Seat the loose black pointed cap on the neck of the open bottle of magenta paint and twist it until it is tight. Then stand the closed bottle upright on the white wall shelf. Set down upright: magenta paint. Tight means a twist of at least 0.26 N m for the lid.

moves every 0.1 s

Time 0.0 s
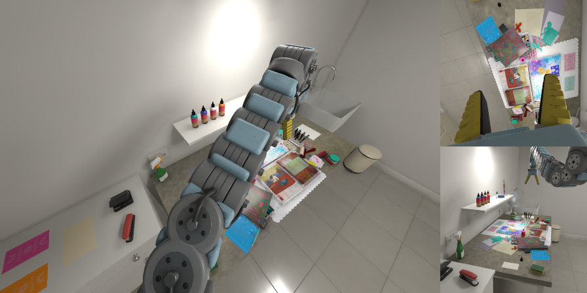C547 R558605369500600500441500581092e526547323

hold
R498504501501497500500
R494510503503492498500
R489515504505487497500e475529502
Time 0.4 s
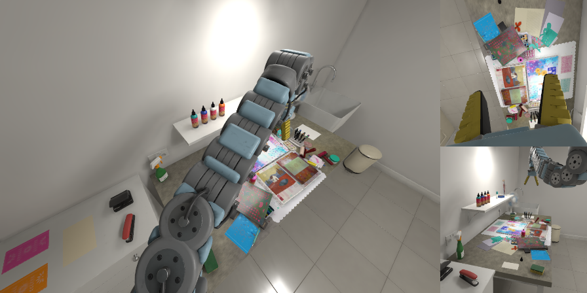C547 R556608370501600504435498576092e523551323

R485522504506480496500
R482528506506475494500
R478533507506474493500
R476537509506474493500e475546488
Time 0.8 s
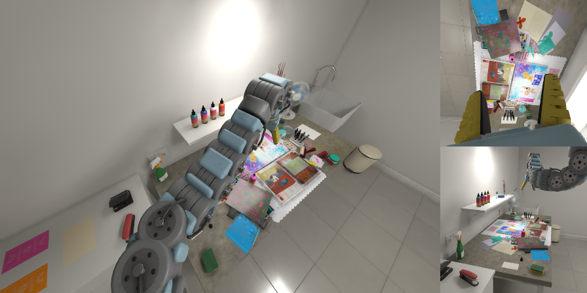C547 R548620372506599514412498547092e512570321

R474541509506474492500e475545485
R470544509505474492500
R474538507504477493500
R480526506503483495500e493530486
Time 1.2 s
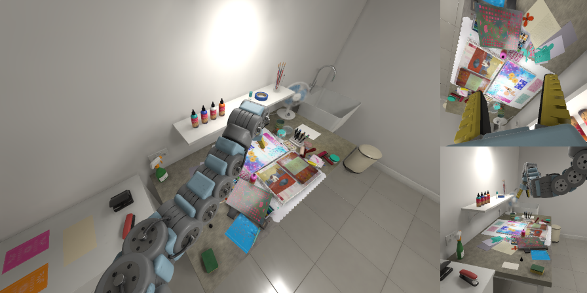C547 R537637376508597523401506513092e503588315

R485521503502487496500e504529488
R486522502501488497500e508528488
R486521502501488498500e508524489
R481526502500485497500e507527489
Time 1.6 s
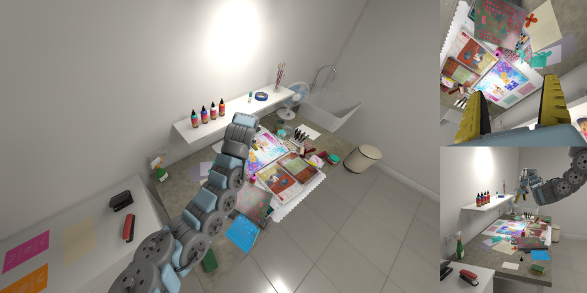C547 R531645377509596525401510497092e505600310

R477535500500481496500
R473539500500478496500
R471540498499477496500
R470540496498476496500
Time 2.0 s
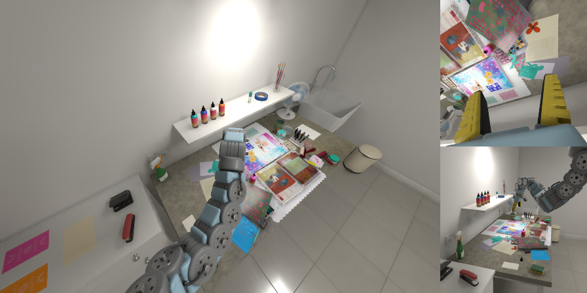C547 R520662377507596526408517466092e507614305

R470542491496474496500
R469545485495473496500
R468545478495472496500
R469543472494471496500
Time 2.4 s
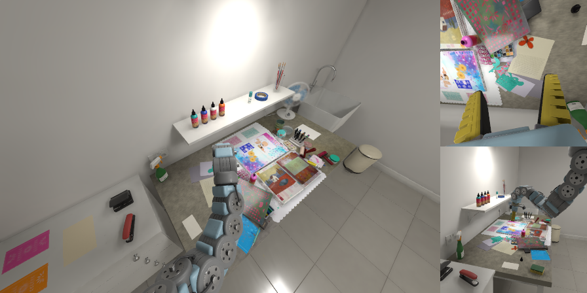C547 R504684368504598521435519426092e506629300

R473538465494471497500
R475535460493472498500
R478533459492471498500e504517479
R479528462492471498500e502512482
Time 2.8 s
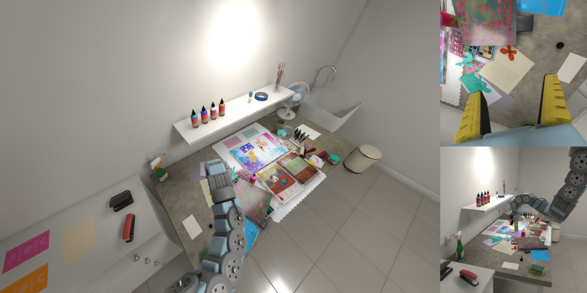C547 R493699351502599512474512404092e508640290

R483524465493471498500e502512483
R485521468494471499500e501512487
R487519473494471500500
R488515479495472500500
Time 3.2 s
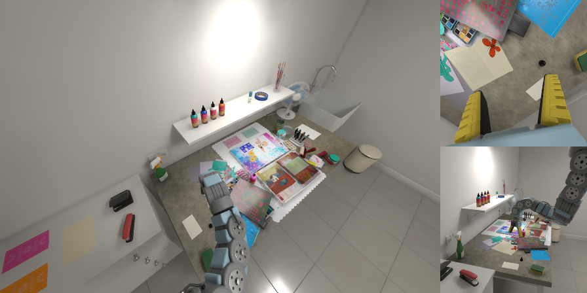C547 R486708338500600504519503402092e508644283

R491511484496477500500
R494509486497482500500
R497505492498490500500
hold
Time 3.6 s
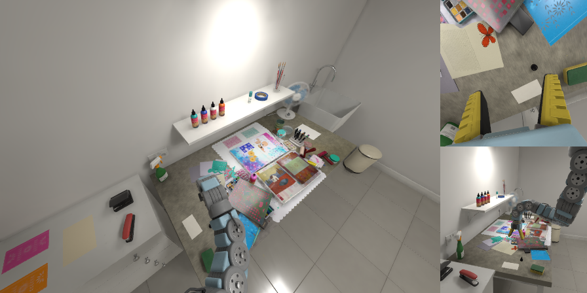C547 R483711333500600500540500409092e507647281

hold
hold
R500506495
R501513490
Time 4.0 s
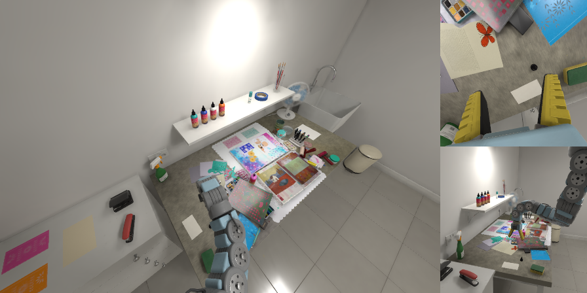C547 R483713331500600500540500408092e507647281

R501519485
R502522483
R502527478
R503531476e506514478
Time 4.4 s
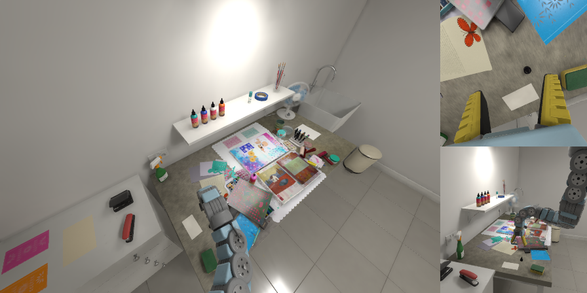C547 R484724323500600499540499408092e509653274

R501530478e505512480
R502527481
R501524485
R501520489
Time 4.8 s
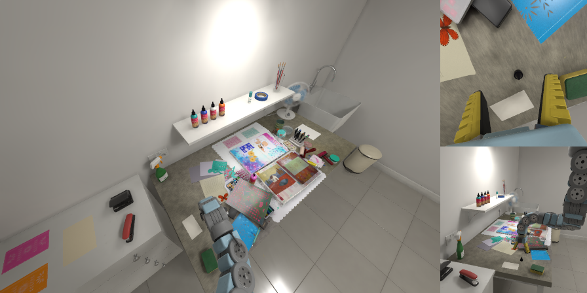C547 R485736315500600499540499408092e510659266

R500516491
R500512494
R500507498
hold
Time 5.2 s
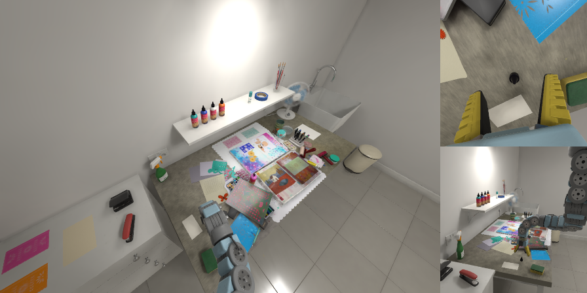C547 R485741313500600500540500408092e510662264

hold
hold
R499507499500499500460
R499515499500499500460
R499519498500500500460
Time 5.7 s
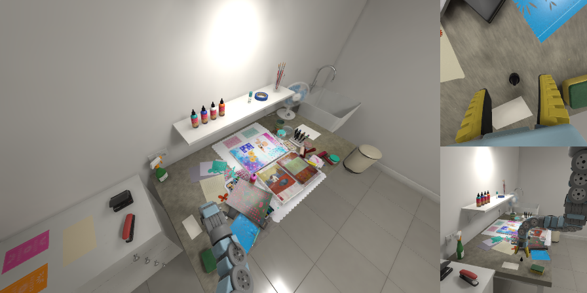C547 R484744313500600499541500409073e509664264

R501518499
R500515499
R499511500
R500506499
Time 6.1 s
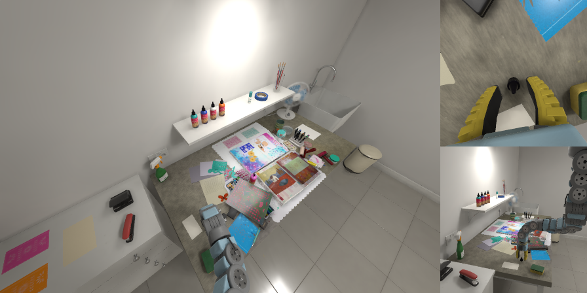C547 R484751313500600499541500409049e507668263

hold
hold
R500500500500500500460
R500500500500500500460
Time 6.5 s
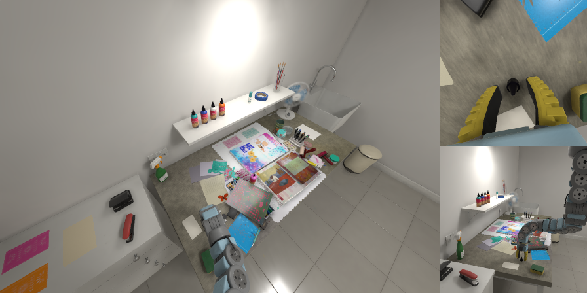C547 R485751312500600500541500409047e507668263

R500500500500500500460
R500500500500500500468
hold
hold
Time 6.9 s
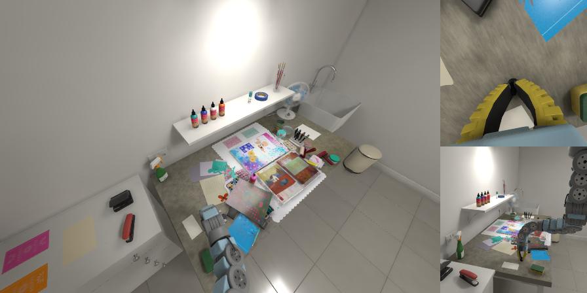C547 R484751312500600500541500409007e507668263

hold
hold
R500501500
hold
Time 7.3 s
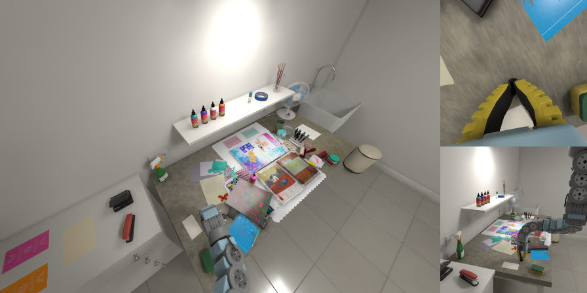C547 R484751312500600500541500409004e507668263

hold
R500493501500496500500
R500483501500492500500
R501474502500488500500
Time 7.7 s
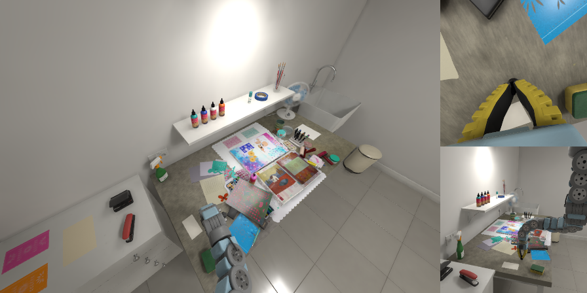C547 R485747313500600500546500411003e508666263

R500467502500484501500e512477505
R500459504499483501500
R500453505499483500500
R501452509499482500500e505480511
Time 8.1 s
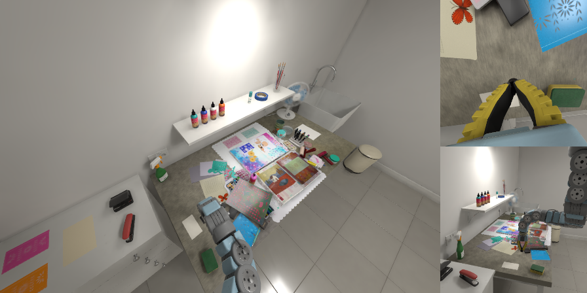C547 R485727314500600501569501428003e513654265

R503456515498482500500e502483515
R505465524498483501500
R505474530499483500500
R505484529500482499500
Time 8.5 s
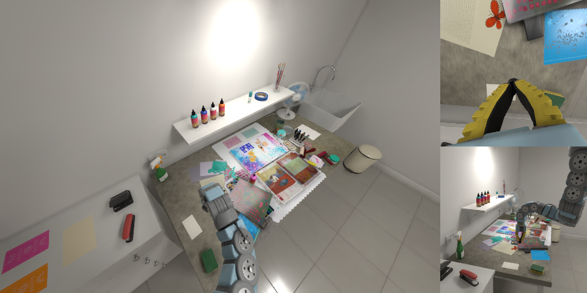C547 R487713325499600500586500448003e514647273

R504491526500483499500e490499519
R504496521500486500500
R502498517501490500500
R502499509501495499500
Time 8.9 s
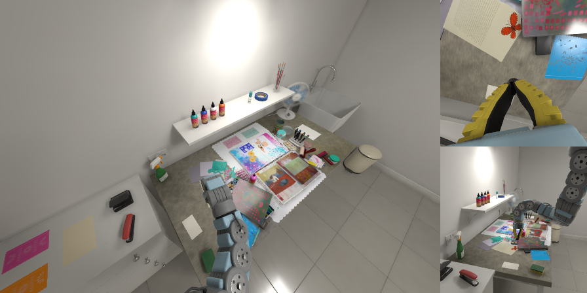C547 R488711334499600499594500465003e510647281

hold
hold
hold
hold
B506500500
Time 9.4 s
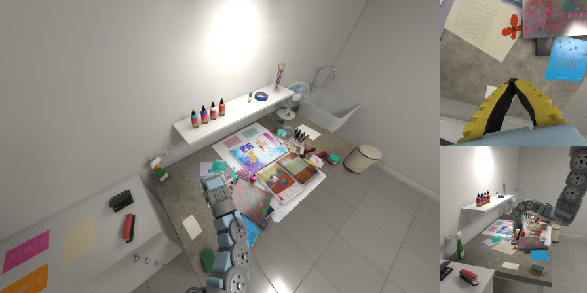C547 R489711333500600500594500466003e510646281

B515500500
B526500500
R501500501 B536500500
B545500500
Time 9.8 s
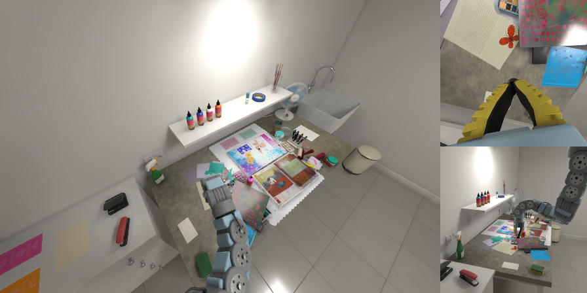C547 R488711333500600500594500466003e510646281

B553500500
B558501500
B562501500
B565500499
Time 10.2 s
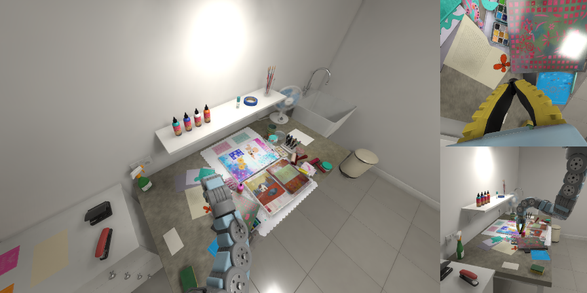C547 R489711334500600500594500466003e513646283

B566500499
B564500500
B561500500
B557500500
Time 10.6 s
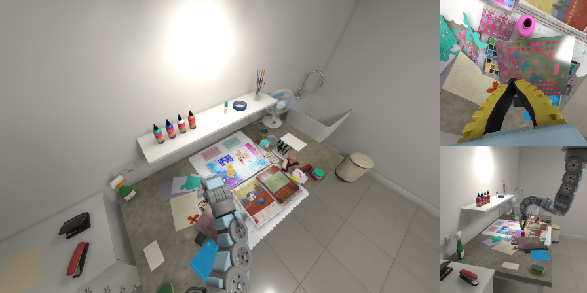C547 R489711334500600500594500466003e510646281

B551501500
B543501500
B534500500
B524500500
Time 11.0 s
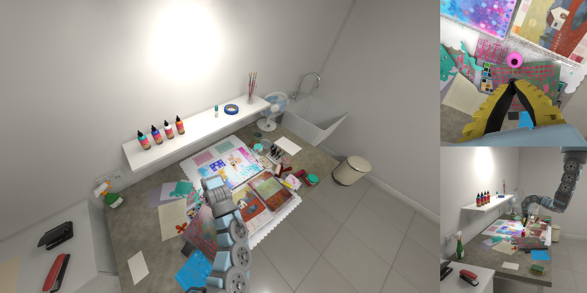C547 R489711334500600500594500466003e511647282

B513500500
hold
hold
hold
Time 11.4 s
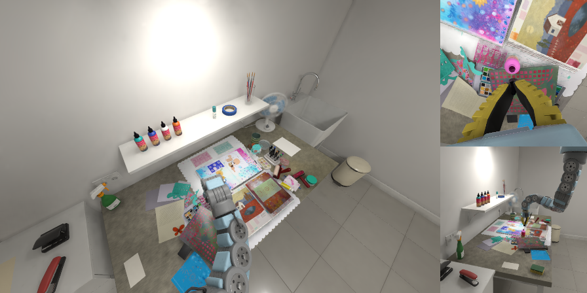C547 R489711334500600500594500466003e510646281

hold
hold
R501506503
R503513506
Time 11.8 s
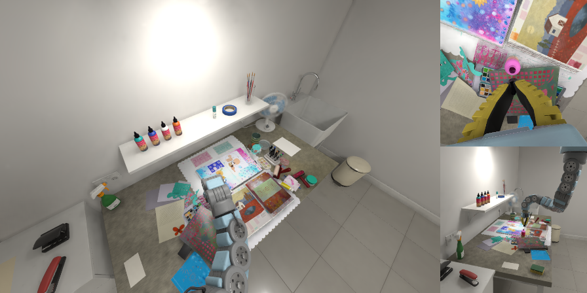C547 R489713335499600499594500466003e509647281

R503517507
R504518506
R503515505
R502511503
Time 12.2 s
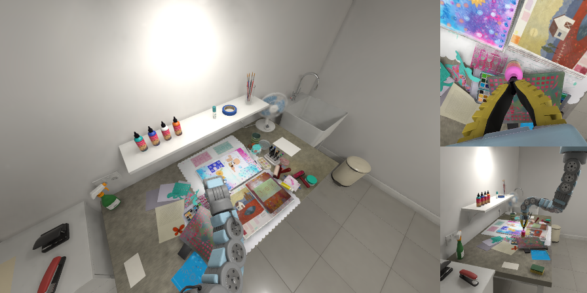C547 R490720337499600499594500466003e506650283

R502509501
R501507500
R500506500
R500505500
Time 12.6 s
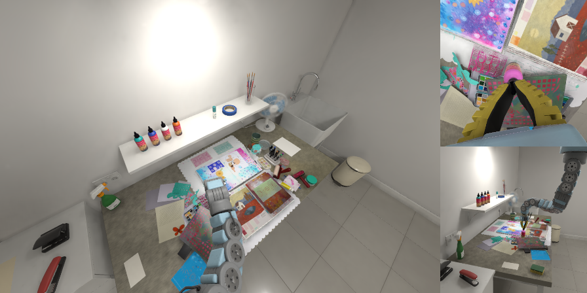C547 R490724337500600500594500466003e505652283

R500503500
hold
hold
R500502500
R500505500
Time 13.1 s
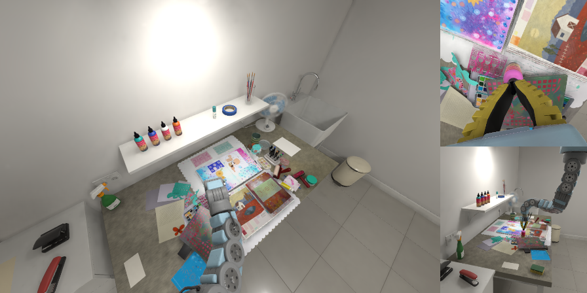C547 R490724337500600500594500466003e505653283

R500506500
R500505499500504500500
R500505499500522500500
R500505499500541500500
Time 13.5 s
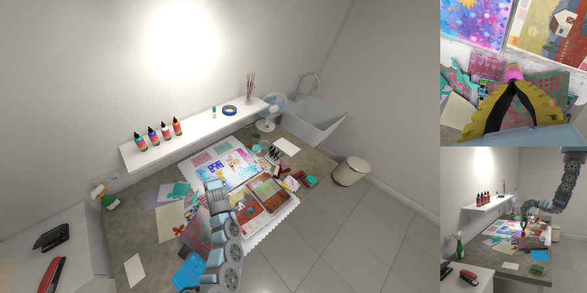C547 R490725337500600500588500452004e505654283

R500505499500550500500e499503499
R500505499500552500500e499503499
R500505498500552500500e499505499
R500505498500552500500e498506499
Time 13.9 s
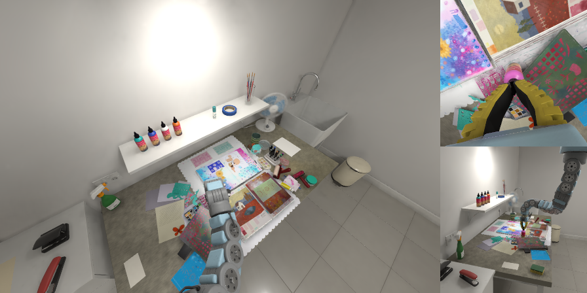C547 R490725338500600500539500408004e505655282

R500505498500552500500e498506498
R500505499500552500500
R500505499500553501500
R501505499500553501500
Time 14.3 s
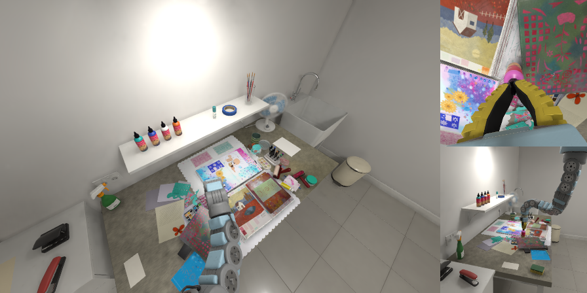C547 R490725337500600500453501412004e504657282

R501505499500552501500
R500505499500552501500e497506499
R500505499500552500500e497505499
R500505499500552500500
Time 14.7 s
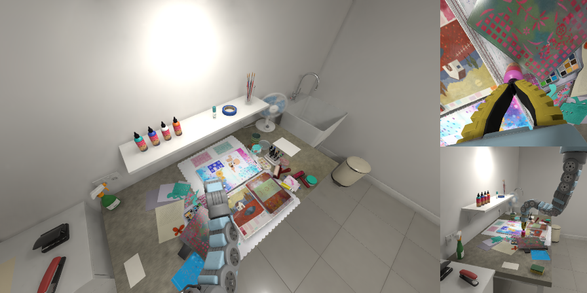C547 R490726337500600500408500462004e502659281

R500505498500552500500
R501505498500552500500
R500506499500553500500
R500506499500553500500
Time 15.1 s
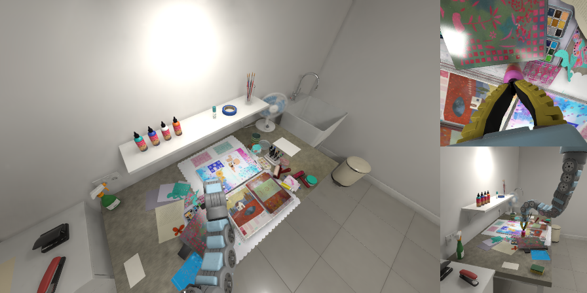C547 R490726337500600500412500548004e499662281

R501506498500552500500e493507498
R501506498500552500500
R500506498500552500500
R500506498500549500500
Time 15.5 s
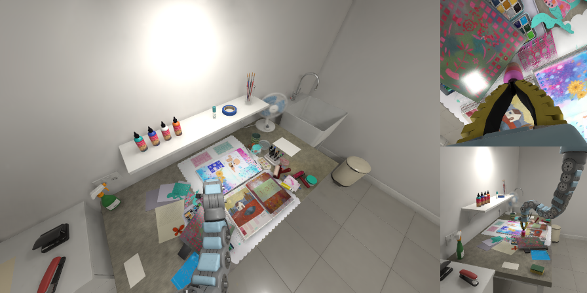C547 R490726337500600500463500593004e495665281

R500505498500531500500
hold
hold
hold
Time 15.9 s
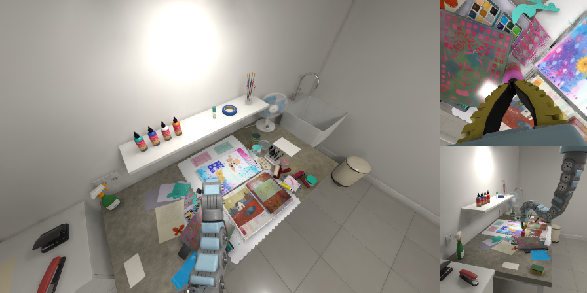C547 R490726337500600500498500600004e493666280

R500497499
R500489498
R499482499500499500500e508491501
R499480498499497500500e520484502
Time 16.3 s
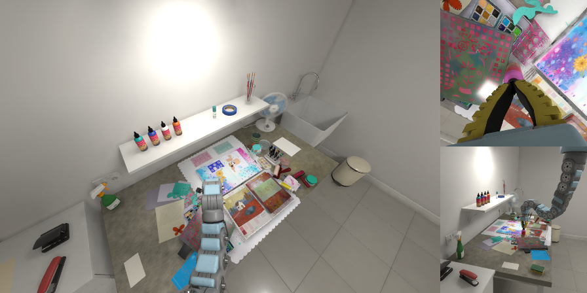C547 R490722337500600501498499600003e494664280

R499480494499496500500e526480500
R495484480500494500500e526484487
R489491463500491501500e524491473
R487499452498489501500e522493468
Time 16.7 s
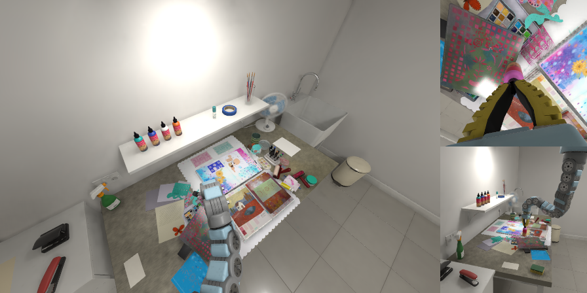C547 R487715328501600502488498599003e505658273

R487500453498488501500e522489471
R488501458498489501500e521486475
R489501463499489501500e517485480
R492504470499489501500e511490483
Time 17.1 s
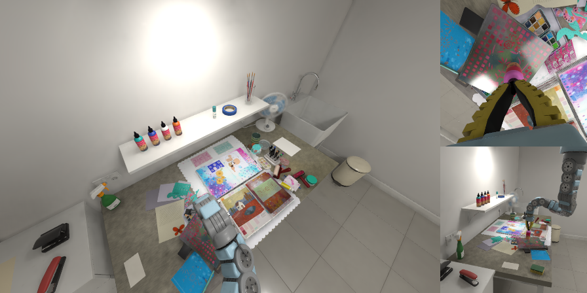C547 R482715311501600501473499596003e514652262

R494507476499489501500
R496510487499493501500
R498512493499497500500
R500510497500500500500
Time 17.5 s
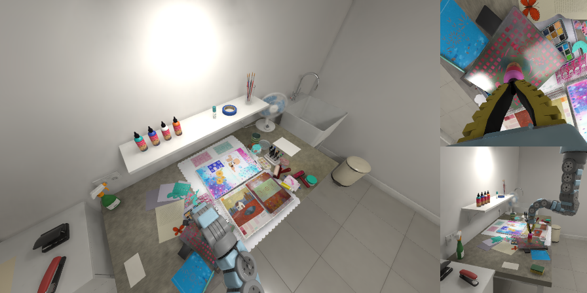C547 R480719302500600500461500592003e514653257

R501508498500503500500
R501508498500509500500
R501510497500514500500e500504497
R501511496500517500500e501503498
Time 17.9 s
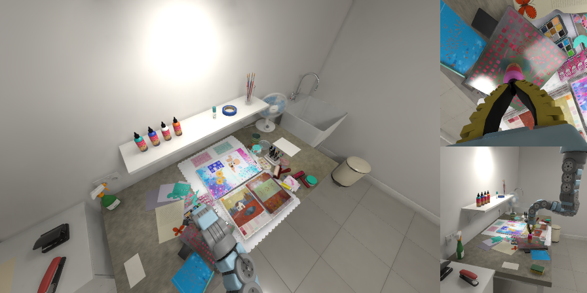C547 R480721302500600501471499596005e514654256

R502512495500517500500e499507496
R501512496500512500500
R501511496
R501510496499502500500
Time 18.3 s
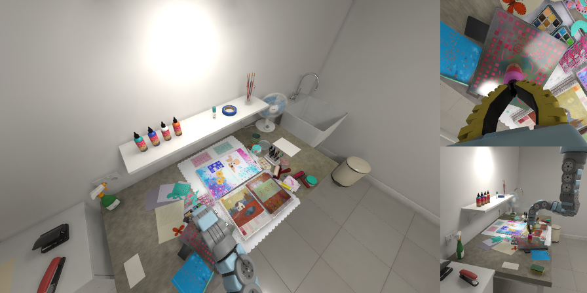C547 R480721301500600501487499599007e514655255

hold
hold
R501511496499505499500
R501513496499509500500
